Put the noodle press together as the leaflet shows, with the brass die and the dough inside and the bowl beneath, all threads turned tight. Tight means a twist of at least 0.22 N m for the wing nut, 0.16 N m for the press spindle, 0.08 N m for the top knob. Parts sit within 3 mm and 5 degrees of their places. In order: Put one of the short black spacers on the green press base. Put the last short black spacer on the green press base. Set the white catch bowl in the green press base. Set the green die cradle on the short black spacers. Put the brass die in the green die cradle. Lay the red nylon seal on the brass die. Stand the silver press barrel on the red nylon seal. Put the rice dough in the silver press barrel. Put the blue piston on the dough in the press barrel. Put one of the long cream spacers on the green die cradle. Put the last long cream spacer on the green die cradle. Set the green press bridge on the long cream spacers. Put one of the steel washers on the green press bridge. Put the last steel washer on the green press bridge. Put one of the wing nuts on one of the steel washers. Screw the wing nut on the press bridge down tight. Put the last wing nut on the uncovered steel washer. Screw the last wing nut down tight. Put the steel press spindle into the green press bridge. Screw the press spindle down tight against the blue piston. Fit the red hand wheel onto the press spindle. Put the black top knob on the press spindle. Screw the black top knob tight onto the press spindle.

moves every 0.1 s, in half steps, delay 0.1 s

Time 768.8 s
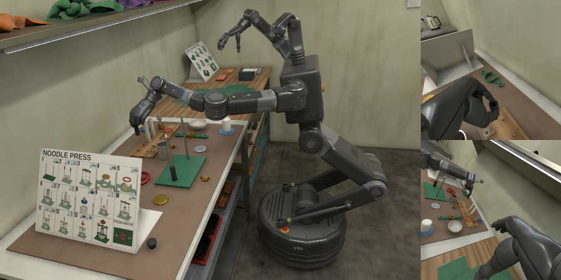C529 R517589672474596488414471459096t515488623i521606624m504606625r487607622l472604602e602599721 L398638555460588525554500584008t515470624i516439625m507455563r490459557l478459552e495613522

L583438458502512500500r500499499l500499499e529484403
L591446457502512500500e535486404
L593452455500512498500e538490412
L591450455500512498500e540492422
L589446456500512498500e541492430
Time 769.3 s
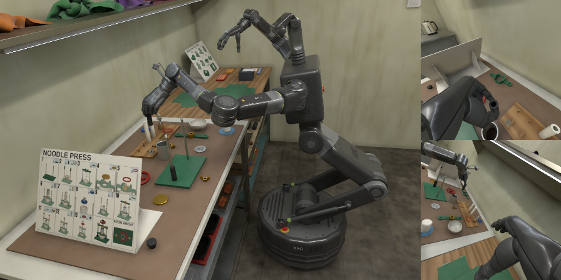C529 R517589672474596488414471459096t515488623i521606624m504606625r487607622l472604602e602599721 L420623544463588529562501579008t515470624i516439625m507455562r490458556l478458551e503609498

L585438458500512498500e542482440
L585438460500512498500
L588440462500514500500
L592454461500512498500
L594464463502510498500
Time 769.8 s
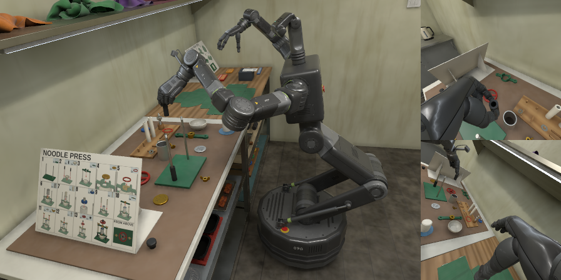C529 R517589672474596488414471459096t515488623i521606624m504606625r487607622l472604602e602599721 L442609534466588532570501571008t515470624i516439625m507455562r490458556l478458551e514606481

L582484468
L560504478
L533514489500502498500
L512508496
hold
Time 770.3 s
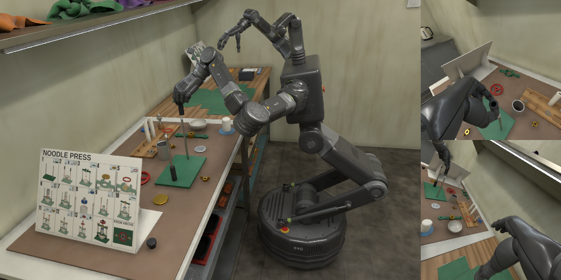C529 R517589672474596488414471459096t515488623i521606624m504606625r487607622l472604602e601599721 L458608529468588534573500569008t515470624i516439625m507455562r490458556l478458551e524607471

hold
hold
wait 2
L502500502
L499504504
L497506505
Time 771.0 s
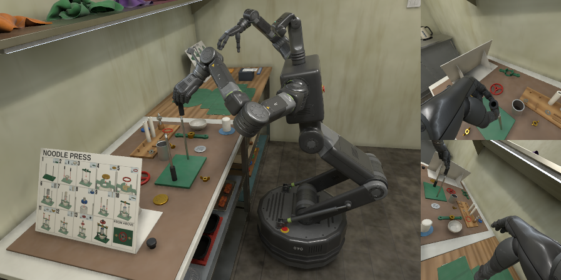C529 R517589672474596488414471459096t515488623i521606624m504606625r487607622l472604602e601599721 L457608529468588534573500569008t515470624i516439625m507455562r490458556l478458551e524608471

L495506505500500498500
L497506505
L499508504
L500508502t502489497r500499500
L502508500
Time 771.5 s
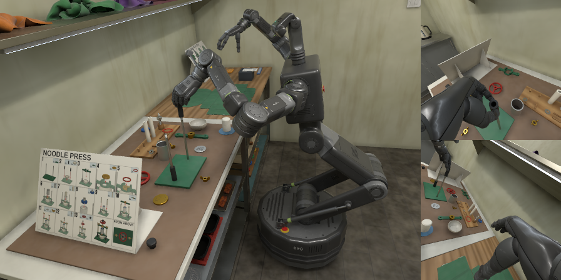C529 R517589672474596488414471459096t515488623i521606624m504606625r487607622l472604602e601599721 L456611530469589534573499569008t515470624i516439625m507455562r490458556l478458551e523608472

L502508500
L502506500
hold
hold
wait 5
L502518502
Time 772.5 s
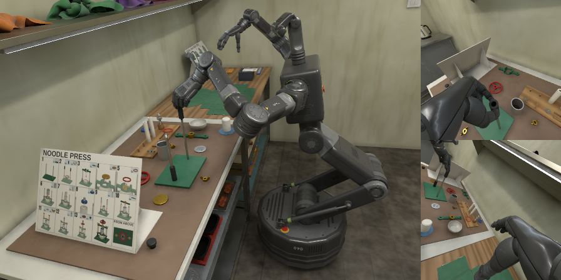C529 R517589672474596488414471459096t515488623i521606624m504606625r487607622l472604602e601599721 L456612530469589534573499569008t516470624i516439625m507455562r490457556l478458551e523609471

L502540502
L502562500e522512481
L502574498e524518481
L502578500e522518483
L502582500502500500500e520520485
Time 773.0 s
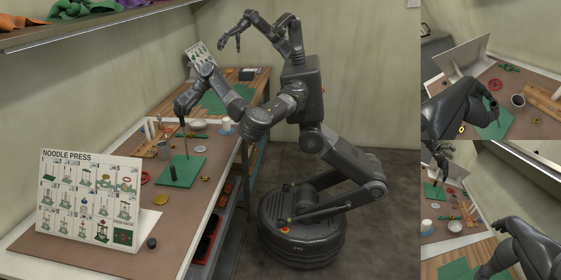C529 R517589672474596488413471459096t515488623i521606624m504606625r487607622l472604602e601599721 L456624530469589534573499569008t516470624i516439625m507455562r490457556l478458550e527612468

L502580500
L502582500
L502580502
L502580500
L502580500
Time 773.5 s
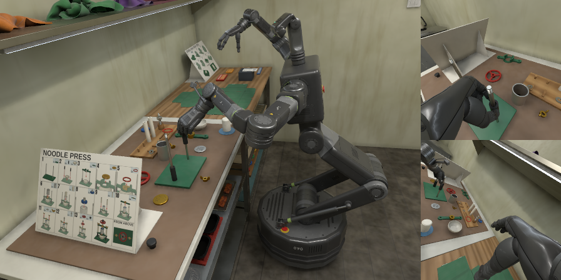C529 R517589672474596488414471459096t515488623i521606624m504606625r487607622l472604602e601599721 L456646530469589535573499569008t516470624i516439625m507455562r490457556l478458550e531617465

L502576500
L502562500
L502544500t501492498i501508498
L502522500t500497499i500503499
Lt500501500i500499500
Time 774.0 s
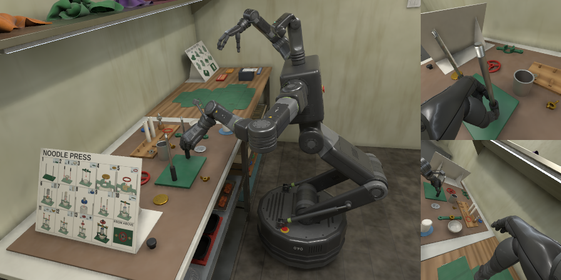C529 R517589672474596488414471459096t515488623i521606624m504606625r487607622l472604602e601599721 L456664530469589535573499569008t516470624i516439625m507455562r490457556l478458550e533621465

Lt500501500i500499500
Lt500502500i500498500
L500496500t500502500i500498500
Lt500506500i500494500m500501502r500501501l500501501
Li500493500m500501506r500501502l501503503
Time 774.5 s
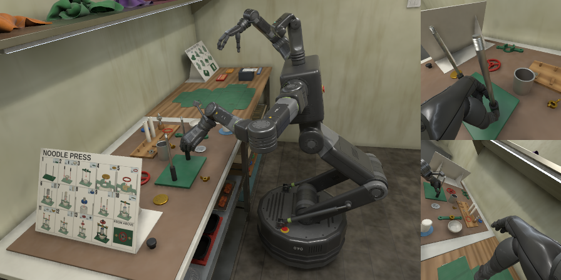C529 R517589672474596488414471459096t515488623i521606624m504606625r487607622l472604602e601599721 L456665530469589535573499569012t516472624i516436625m507455562r490457556l478458550e533621465

Li499494500m499500507r500502506l501502505
Lm499500506r500501504l500501503
Lt499501500m500500506r500501507l500500505
Lm500500502
Lm500500502r500501503l501500504
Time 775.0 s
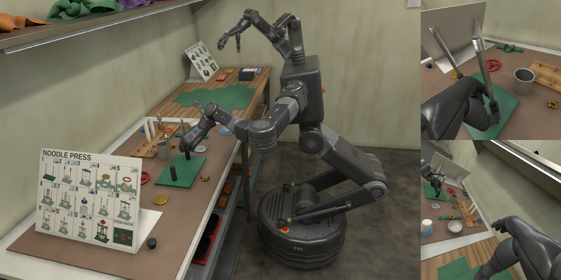C529 R517589672474596488414471459096t515488623i521606624m504606625r487607622l472604602e601599721 L456665530469589535573499569020t516477624i515429626m506456571r490459562l478460556e533621465

Lm500500502r500500501
Lm500500502r500500501
Lm500500502
L504480497
L507450495
L516420488
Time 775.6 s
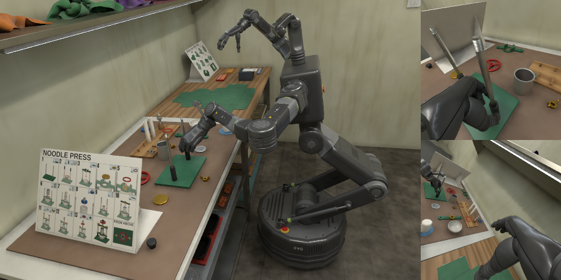C529 R517589672474596488414471459096t515488623i521606624m504606625r487607622l472604602e601599721 L456664530469589535573499569020t515478624i515429626m506456574r490460566l479460560e533621465

L527402478498504498500
L527416478
L516454488
hold
hold
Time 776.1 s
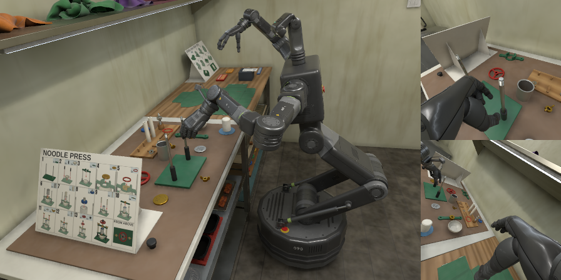C529 R517589672473596488414471459096t515488623i521606624m504606625r487607622l472604602e601599721 L461645526470589534574499567020t515478624i515429626m506456574r490460566l479460560e537617462

L500498500
hold
Lt500507502i500491500m500499505r500500501
Lt499526501i500473497m498490522r499498515l501502505
Lt499542493i502457490m496455539r496477541l499495528
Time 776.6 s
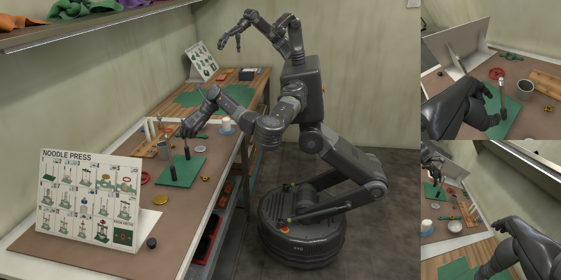C529 R517589672474596488414471459096t515488623i521606624m504606625r487607622l472604602e601599721 L461645526470589534574499567028t515482625i515423626m506456578r490460567l479461560e537617462

Lt500545484i506456485m497423529r494436545l494461545
Lt499534482m497427509r496413520l490421523
Lt500518487i504484490m502457494r499434497l491425498
Lt501507493m502484493r503469489l496453478
Lr503491495
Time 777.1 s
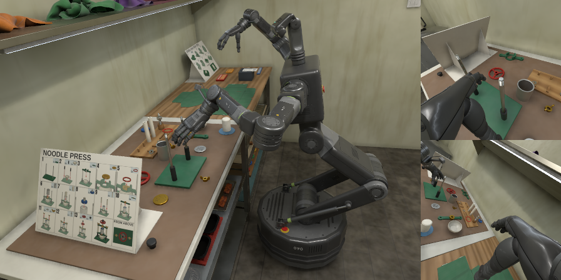C529 R517589672474596488414471459096t515488623i521606624m504606625r487607622l472604602e601599721 L461645526470589534574499567096t514535608i521372609m503373610r485374608l469385594e537617462

L501494504500502500500t501497502i500504503m501501502r502502502l503502503
L492470517496506499500t500491507i500510508m500509508r500510508l503508508e477490511
L482442533493514495500t500488509i500512509m500511509r500513510l502509509
L474428560489520491500t500489508i500512509m500512509r500512509l500505504
L473434580486526490500t500493505i500504503m500505503r500505504l499503502
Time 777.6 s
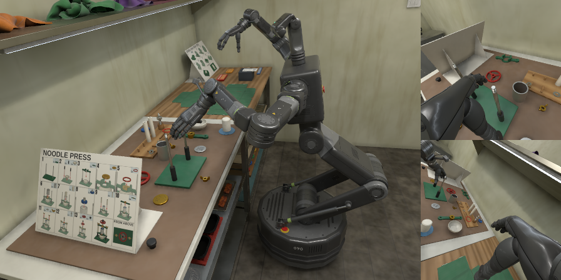C529 R517589672474596488414471459096t515488623i521606624m504606625r487607622l472604602e601599721 L458638531475591533578499562096t515527614i521381616m504380616r488381614l472387596e533615464

L479450600485528492500t500496503i500504503m500504503r500504502
L493470608485530492500t500497502m500503502
L509496612485530492500t500503499i500504502m500501501
L521518608485528494500t500505497i500501501m500501501
L525536606483528496500t500499500m500501501e451494571
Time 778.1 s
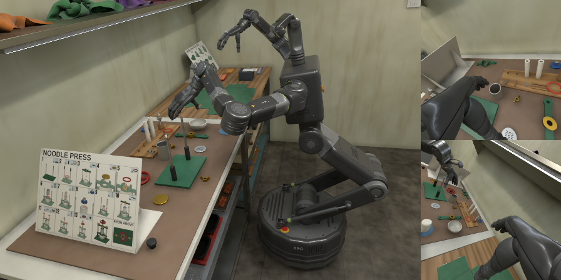C529 R517589672474596488413471459096t515488623i521606624m504606625r487607622l472604602e601599721 L456631557490596525591499541096t515522618i521388620m504385620r488386617l472392600e512611483

L524544602483528496500t500496501i500502500m500501500
L520546600483528496500t500499501i500501500m500501501
L516552599483530496500t501500500m500501500
L512554599484530498500t500497501i500502501m500502501
L512556599484528498500t500498501i500499500m499500500e472510587
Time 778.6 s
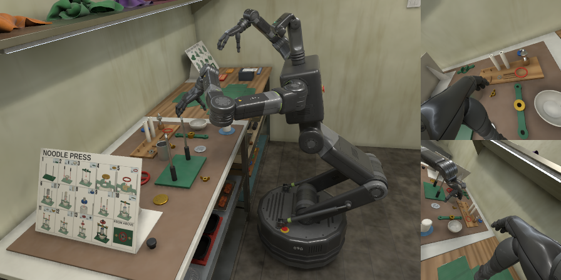C529 R517589672474596488413471459096t515488623i521606624m504606625r487607622l472604602e601599721 L461643583499599511599500516096t515521618i521388620m504387621r488386617l472392600e500611503

L509554598486526500500m500499500e476508590
L509556598488522500500e482514589
L507560596492514501500e486524591
L506558588e492528588
L505556568e497530567
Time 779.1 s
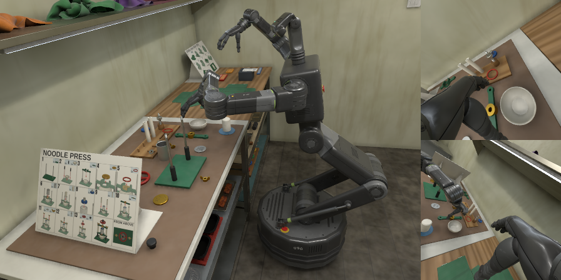C529 R517589672474596488414471459096t515488623i521606624m504606625r487607622l472604602e602599721 L463659609500600499600500497096t515519619i521387620m504386621r488386617l472392600e494615527

L502548544e500526544
L501526520
L503510504
hold
hold
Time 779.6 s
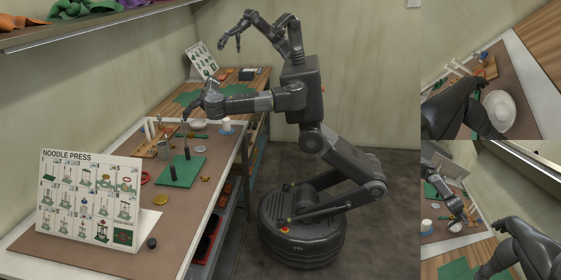C529 R517589672473596488414471459096t515488623i521606624m504606625r487607622l472604602e601599721 L464667617500600500600500497096t515519619i521387620m504386621r488386617l472392600e494620537

hold
hold
hold
L499496496
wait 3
L502514498
L504530497
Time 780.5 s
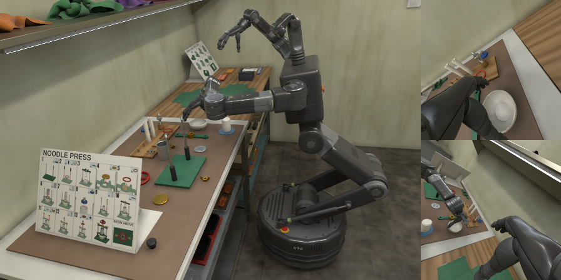C529 R517589672474596488414471459096t515488623i521606624m504606625r487607622l472604602e601599721 L463667617500600500600500497096t515519619i521387620m504386621r488386617l472392600e494620537

L503536495
L502530498
L502516498
L502506498
hold
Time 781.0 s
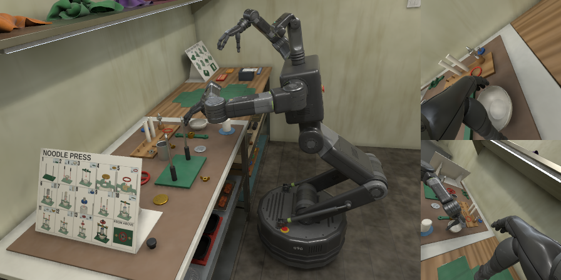C529 R517589672474596488414471459096t515488623i521606624m504606625r487607622l472604602e601599721 L464675617500600500600500497096t515519619i521387620m504386621r488386617l472392600e494624537

Lt500497502i500504503m500503502r500501501l500505503
Lt500494503i500507504m500505503r500504503l500507504
Lt500494503i500507504m500506503
Lt500495502i500507503m500506502r500505503l499504502
Lt500495502i500505502m500505501r500506502l499506503
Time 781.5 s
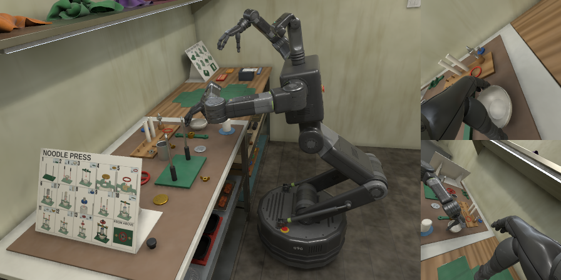C529 R517589672474596488414471459096t515488623i521606624m504606625r487607622l472604602e601599721 L464675617500600500600500497096t515514622i521394624m504392624r488390620l473402606e494624537

Lm500505501r500506501l500506502
Lt500497501m500506500r500505500l500505502
Lt500501500i500499500m500505500r500505500l500504501
Lm500505500r500505500l500507501
Lm500505500r500506500
